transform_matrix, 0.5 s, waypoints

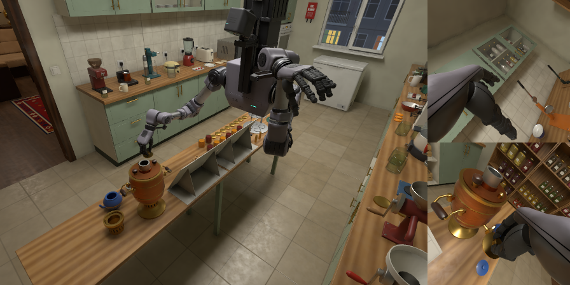R 474 -400 284, 1 -1 -100, 98 21 0, 10, tips 15 34 124, 22 60 125, 5 59 125, -12 43 55, -28 40 50. L 511 433 867, 27 67 -69, -50 -51 -70, 96, tips 15 12 123, 26 -105 124, 5 -106 125, -16 -106 122, -40 -102 103. Base. Camera 1112 594 1117, -66 -51 -55, -63 77 4
right matrix: -0.208 0.978 0.005 0.474 0.978 0.208 -0.009 -0.400 -0.010 0.003 -1.000 0.284; gripper: 0.010; thumb: 0.015 0.034 0.124; index: 0.022 0.060 0.125; middle: 0.005 0.059 0.125; ring: -0.012 0.043 0.055; little: -0.028 0.040 0.050
left matrix: 0.820 -0.503 0.272 0.511 -0.537 -0.513 0.669 0.433 -0.197 -0.695 -0.691 0.867; gripper: 0.096; thumb: 0.015 0.012 0.123; index: 0.026 -0.105 0.124; middle: 0.005 -0.106 0.125; ring: -0.016 -0.106 0.122; little: -0.040 -0.102 0.103
base: 0.000 0.000 0.000

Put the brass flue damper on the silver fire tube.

right matrix: -0.354 0.935 0.004 0.540 0.935 0.354 -0.005 -0.304 -0.006 0.002 -1.000 0.410; gripper: 0.000; thumb: 0.016 0.045 0.121; index: 0.022 0.054 0.123; middle: 0.005 0.054 0.123
left matrix: 0.820 -0.503 0.272 0.511 -0.537 -0.514 0.669 0.433 -0.197 -0.695 -0.692 0.867
